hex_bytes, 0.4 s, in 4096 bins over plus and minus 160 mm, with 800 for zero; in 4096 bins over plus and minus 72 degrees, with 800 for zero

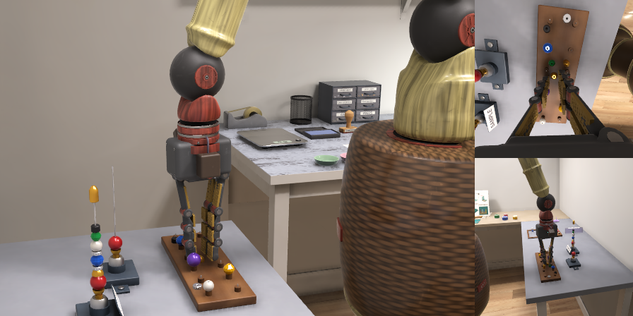R -55 407 973, 1 100 1, 90 -1 44, 18. Camera 449, 0 26 97, 100 -1 0

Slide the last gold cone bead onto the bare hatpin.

801806854800800800DC1
